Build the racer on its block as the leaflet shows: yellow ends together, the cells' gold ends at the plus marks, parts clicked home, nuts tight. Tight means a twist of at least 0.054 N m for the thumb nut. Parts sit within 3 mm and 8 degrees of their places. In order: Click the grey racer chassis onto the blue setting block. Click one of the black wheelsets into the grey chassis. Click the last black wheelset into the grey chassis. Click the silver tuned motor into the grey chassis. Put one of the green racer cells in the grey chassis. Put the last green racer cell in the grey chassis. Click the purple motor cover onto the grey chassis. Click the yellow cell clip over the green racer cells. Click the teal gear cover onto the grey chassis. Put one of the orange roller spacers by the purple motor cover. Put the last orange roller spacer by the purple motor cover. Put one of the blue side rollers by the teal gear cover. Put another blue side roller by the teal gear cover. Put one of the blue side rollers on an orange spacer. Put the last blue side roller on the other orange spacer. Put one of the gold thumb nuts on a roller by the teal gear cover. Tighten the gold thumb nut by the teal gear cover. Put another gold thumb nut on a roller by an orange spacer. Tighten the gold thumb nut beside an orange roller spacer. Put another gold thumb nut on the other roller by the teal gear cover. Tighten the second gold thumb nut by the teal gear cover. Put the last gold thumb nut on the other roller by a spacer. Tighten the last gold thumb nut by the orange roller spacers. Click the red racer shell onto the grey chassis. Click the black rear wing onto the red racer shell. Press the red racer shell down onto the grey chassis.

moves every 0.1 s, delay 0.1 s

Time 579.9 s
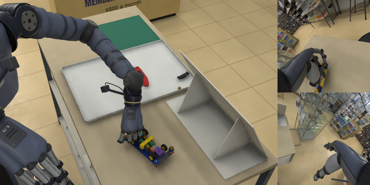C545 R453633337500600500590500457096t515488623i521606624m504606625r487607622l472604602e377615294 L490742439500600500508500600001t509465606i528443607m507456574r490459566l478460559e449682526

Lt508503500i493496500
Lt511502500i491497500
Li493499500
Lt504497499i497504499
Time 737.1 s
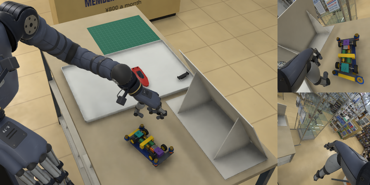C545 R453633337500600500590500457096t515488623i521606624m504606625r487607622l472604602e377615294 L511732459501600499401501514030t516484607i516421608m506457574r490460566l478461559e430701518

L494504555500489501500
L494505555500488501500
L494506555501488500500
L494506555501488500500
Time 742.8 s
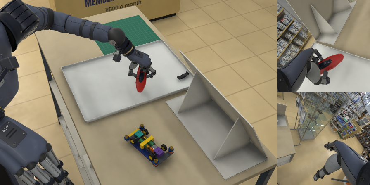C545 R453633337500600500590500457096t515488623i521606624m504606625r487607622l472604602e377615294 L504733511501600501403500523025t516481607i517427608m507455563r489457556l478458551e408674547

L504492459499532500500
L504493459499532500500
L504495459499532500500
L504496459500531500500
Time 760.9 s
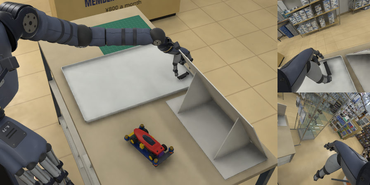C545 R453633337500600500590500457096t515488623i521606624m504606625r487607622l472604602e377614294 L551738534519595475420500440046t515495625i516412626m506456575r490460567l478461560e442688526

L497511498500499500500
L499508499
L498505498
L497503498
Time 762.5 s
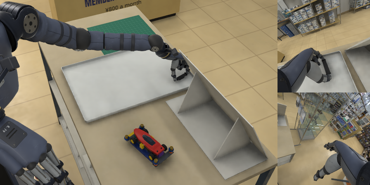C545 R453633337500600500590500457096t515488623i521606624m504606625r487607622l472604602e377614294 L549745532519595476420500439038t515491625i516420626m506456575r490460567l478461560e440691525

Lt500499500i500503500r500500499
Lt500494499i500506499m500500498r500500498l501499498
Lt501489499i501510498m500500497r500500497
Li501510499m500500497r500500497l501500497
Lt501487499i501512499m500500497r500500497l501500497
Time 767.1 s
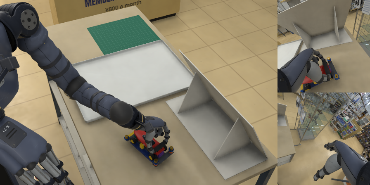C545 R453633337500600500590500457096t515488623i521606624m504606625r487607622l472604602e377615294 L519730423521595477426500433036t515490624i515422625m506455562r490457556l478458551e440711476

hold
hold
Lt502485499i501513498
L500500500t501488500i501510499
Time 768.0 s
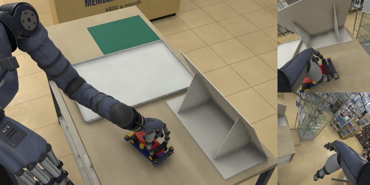C545 R453633337500600500590500457096t515488623i521606624m504606625r487607622l472604602e377615294 L519732423521595477426500433041t515493624i515419625m506455562r490457556l478458551e440712476

Li500497500m500500501
Lt500499500i500497500m500501505r500503503l500501501
L500499500m500501506r500502506l501502505
L500492500501500500500t500498500i500498500m500500506r500501505l500502504
L500486500t500496500i500504500m500500508r500500508l501502507
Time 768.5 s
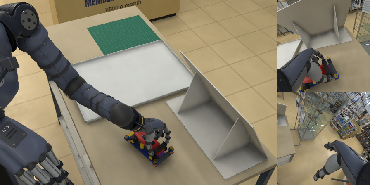C545 R453633337500600500590500457096t515488623i521606624m504606625r487607622l472604602e377615294 L519730424521595478426500433042t515493624i515416625m506456568r490460561l479460555e441711476

L500489499502500502500t500495500i500505500
L500496499504500504500
L501499499506500505500t500496500i500505500
L501500499506500505500t500496500i500505500
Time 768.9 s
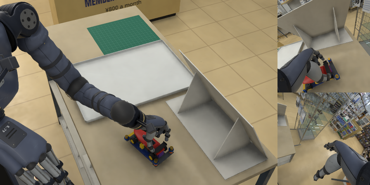C545 R453633337500600500590500457096t515488623i521606624m504606625r487607622l472604602e377615294 L519728423516597483426501433034t515488624i515421625m506456574r490460566l479462559e444710473

L500500498505500505500i500505500
L500500498505500505500t500496500i500505500
L500499499505500505500t500496500i500505500
L501499499505500505500t500496500i500505500
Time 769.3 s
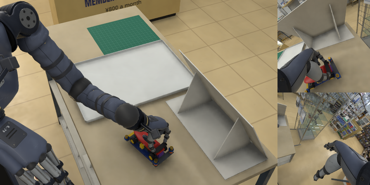C545 R453633337500600500590500457096t515488623i521606624m504606625r487607622l472604602e377615294 L519728423509599491426500433026t515483624i515427625m506456574r490460566l479462559e447708469

L501500499505500505500t500496500i500505500
L500500499505500504500t500496500i500505500
L500500499505500504500t500496500i500505500
L500500499504500504500t500495500i500505500e508494496
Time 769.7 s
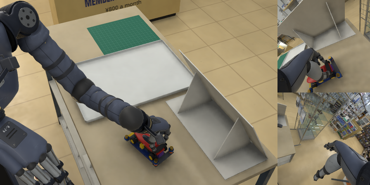C545 R453633337500600500590500457096t515488623i521606624m504606625r487607622l472604602e377615294 L519728423503600497426500433020t515479624i515433626m506456574r490460566l479462559e450706467

L500499499502500502500t500495500i500505500
L500500501t499495500i500505500
L500503500t499495500i500506500
L500507500t500495500i501506500
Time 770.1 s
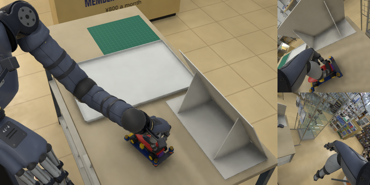C545 R453633337500600500590500457096t515488623i521606624m504606625r487607622l472604602e377614294 L519728423500600500426500433010t515473624i516440626m506456574r490460566l479462559e451705466

L500508500t500495500
L500507500t500495500i500502500
L500510500t500494500
L500512500t500494500
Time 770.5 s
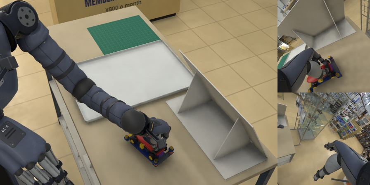C545 R452633337500600500590500457096t515488623i521606624m504606625r487607622l472604602e377614294 L519729423501600500426501432004t515469625i516443626m506456574r490460566l479462559e451705466

L499512501t501495499i501504499r500500499
Lt501489497i502510497m500500498r500500498l500499499
Lt502485495i503515495m500500497r500500497l501500497
Lt501486496i502513495m500500497r500500497l501500497
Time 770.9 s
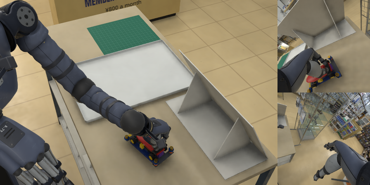C545 R452633337500600500590500457096t515488623i521606624m504606625r487607622l472604602e377615294 L519730423502600500427502432000t516460623i517446625m506456573r490460565l479461558e451705466

L498509498t499503501i499498500m500500502r500500502l500500501
L497501498t499504502i499495501r500500502l500500502
L497496498i499495502
L499496500i499496501l500500501
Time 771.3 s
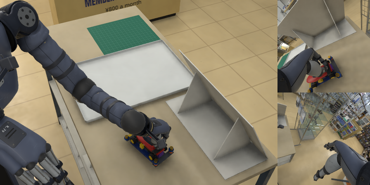C545 R453633336500600500590500457096t515488623i521606624m504606625r487607622l472604602e377615294 L519730423501600500426501433000t515462624i516444625m507456574r491460565l479461559e451705466

Li500499500
L500499501i500501499
hold
Li500501500
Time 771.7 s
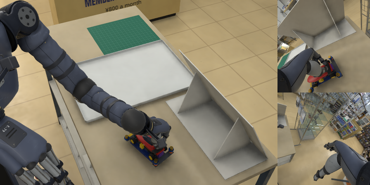C545 R453633337500600500590500457096t515488623i521606624m504606625r487607622l472604602e377614294 L519729423500600500426500433000t515463624i516443625m506456575r491460566l479461559e451705466

L499494500
L496474502e501499493
L491457504t500506500i499494500e483506468
L480455508t500515500i499486500e462511448
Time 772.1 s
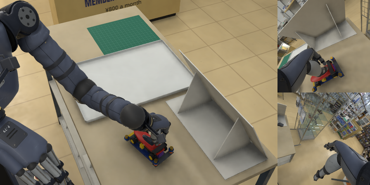C545 R453633337500600500590500457096t515488623i521606624m504606625r487607622l472604602e377615294 L517718424501600499426500433000t515463624i516443625m506456575r491460566l479461559e449706460

L470462512t500522500i499478500e455508446
L473471512t500526500i499474500e465503460
L485486508t500527500i500473500e483500480
Lt500526499i500475499
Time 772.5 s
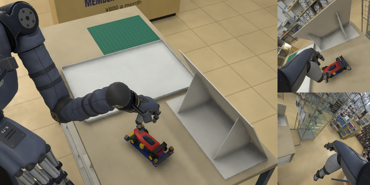C545 R452633336500600500590500457096t515488623i521606624m504606625r487607622l472604602e377615294 L507706428501600499426500433043t515492625i514413626m507456575r491460566l479461559e435708444

L501501501501500501500t501520498i501482498
Lt500511498
hold
hold
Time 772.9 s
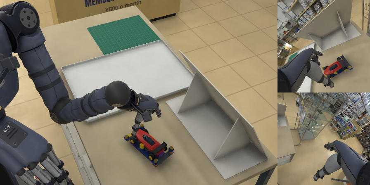C545 R453633337500600500590500457096t515488623i521606624m504606625r487607622l472604602e377615294 L507706428500600500426500433071t515511623i515395624m507456575r491460566l479461559e435708443

hold
hold
hold
hold
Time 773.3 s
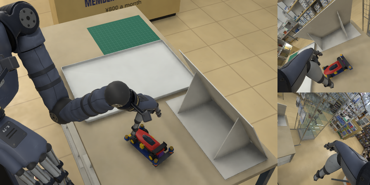C545 R453633337500600500590500457096t515488623i521606624m504606625r487607622l472604602e377615294 L507706428500600500426500433071t515512623i515395624m507456575r491460566l479461559e435708443

hold
hold
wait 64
L501501501500505500500t500490501i499504501e502503509
L501502501500511500500e504506520
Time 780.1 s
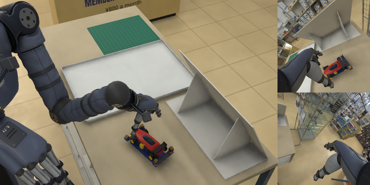C545 R453633336500600500590500457096t515488623i521606624m504606625r487607622l472604602e377615294 L507707428500600500424500435069t515510623i515396624m507456575r491460566l479461559e435708445

L501504502500519500500i500504501e506508532
L502506503499525500500t500494500i500507500e503509535
L502507503499528500500t500493500i500506500e498508532
L502507503499530500500t500493500i500505500e496507529
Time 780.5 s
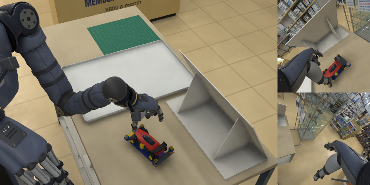C545 R453633337500600500590500457096t515488623i521606624m504606625r487607622l472604602e377615294 L508708429500600500409500459055t515500624i515403625m507456575r491460566l479461559e437711455

L502507503500530500500t500493500i500506500e500505536
L502507503500530500500t500493500i500506500e509500550
L502507503499530500500t500494500i500506500e511496552
L502507503499531500500t500495500i500506500e506496542
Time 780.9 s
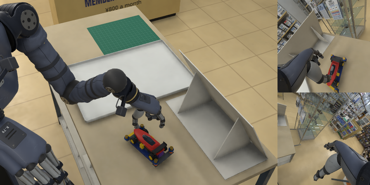C545 R453633336500600500590500457096t515488623i521606624m504606625r487607622l472604602e377615294 L509712430500600501400500508042t515490624i515411625m507456575r491460566l479461559e439712477

L502507503499531500500t500495500i500506500e502496532
L502507502499530500500i500506500e502495528
L502507502499529500500t500497500i500506500e504493525
L502507503499528500500t500497500i500505500e505492522
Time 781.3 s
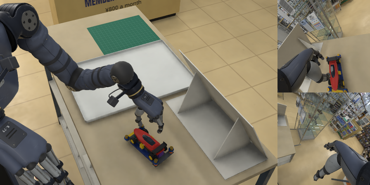C545 R453633336500600500590500457096t515488623i521606624m504606625r487607622l472604602e377615294 L510715431500600500414500551033t515486624i515419625m507456575r491460566l479461559e441710489

L502507503499524500500t500497500i500505500
L502508503500518500500t500497500i500505500
L501509501500510500500t500497500i500505500
L500510500500505500500t500497500i500505500
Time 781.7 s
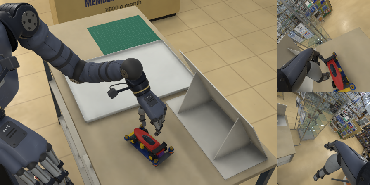C545 R453633337500600500590500457096t515488623i521606624m504606625r487607622l472604602e377615294 L511718432500600500432500573027t515482624i515425625m507456575r491460566l479461559e442707495

L500510500t500496500i500505500
L500510500t500496500i500505500
L500511500i500505500
L500510500t500497500i500505500
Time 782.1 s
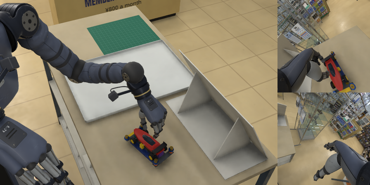C545 R453633337500600500590500457096t515488623i521606624m504606625r487607622l472604602e377615294 L511722432500600500433500574020t515479624i515430625m507456575r491460566l479461559e441708496

L500506500t500496500i500505500
Li500505500
Lt500496500i500505500
Lt500496500i500505500
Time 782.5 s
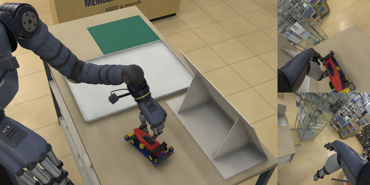C545 R453633337500600500590500457096t515488623i521606624m504606625r487607622l472604602e377615294 L511725432500600500433500574013t515474624i515437625m507456575r491460566l479461559e439708496

Lt500496500i500505500
Lt500496500i501505500
Lt500496500i501505500
Lt500496500i501505500
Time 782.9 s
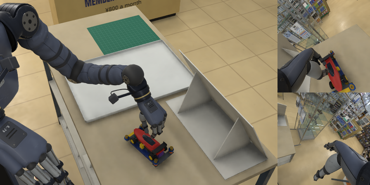C545 R453633337500600500590500457096t515488623i521606624m504606625r487607622l472604602e377615294 L511725432500600500433500574005t515470624i516443626m507456575r491460566l479461559e439708496

Lt500496500i500505500
Lt500496500i500505500
Lt500496500
Lt500496500
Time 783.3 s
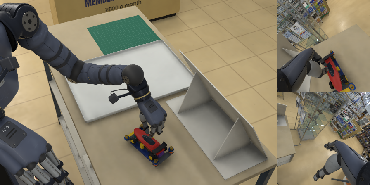C545 R453633337500600500590500457096t515488623i521606624m504606625r487607622l472604602e377615294 L511724432500600500433500574000t515465624i517448626m507456575r491460566l479461559e439708496

L500502500t500496500
L500505500t500496500
L500508500t500495500
L500509500t500495500
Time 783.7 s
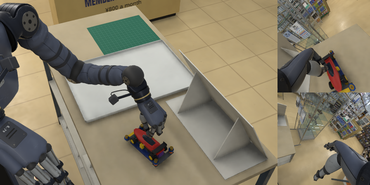C545 R453633337500600500590500457096t515488623i521606624m504606625r487607622l472604602e377615294 L511726432500600500433500574000t515461625i517448626m507456575r491460566l479461559e439709496

L500509500t500496499i501505499m500500499
L500508500t500495498i501506498m500500497r500500498l500499498
L499508500r500500497l500500498
L499508501t500496499i500502499m500500497l500500498
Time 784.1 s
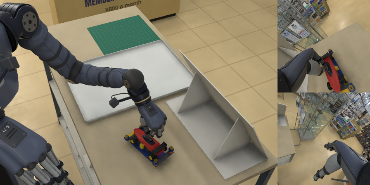C545 R453633337500600500590500457096t515488623i521606624m504606625r487607622l472604602e377614294 L511729431500600500433500574000t515461625i517450625m507456572r491460564l479461558e438709496

L499512501t500495499i500503499m500501499r499500499
L500515501500500501500t501494498i501504498
L500517501t501495498i501503499
Lr500499501
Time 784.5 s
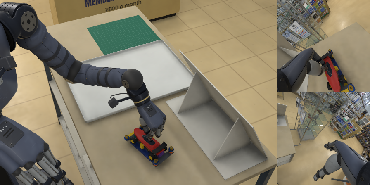C545 R452633337500600500590500457096t515488623i521606624m504606625r487607622l472604602e377614294 L511729432501600499433501574000t514460624i517450625m507457571r490460563l479461557e437709496

Lt501492498i501506498r500499500
Lt501490497i501508497m500499498r500499498l500499498
Lm500500497r500500497l501499498
Lt501492497i501505498m500500497r500500497l501499498
Lt501493497m500500497r500499498l500499498
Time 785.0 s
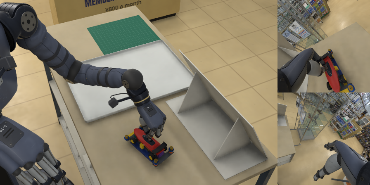C545 R452633337500600500590500457096t515488623i521606624m504606625r487607622l472604602e377615294 L510729432501600499433501574000t514460624i517451625m507456569r490459561l478460556e437709496

Lt501492497i502506498r500499498
Lt501488495i502509495m500499498r500499498
Li502510495m500499498r500499498l500500498
L501513500t501487495m500499497r500499498l500499498
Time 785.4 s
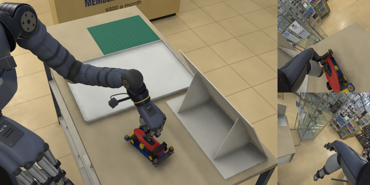C545 R452633337500600500590500457096t515488623i521606624m504606625r487607622l472604602e377615294 L511729432501600499433502574000t515460623i520451625m507456566r490458558l478459553e437709496

L499508501t501486495i500511495r500499498
L499502500
L499496500m500500499
L499486500t502487496i498511495r500500499l501500499
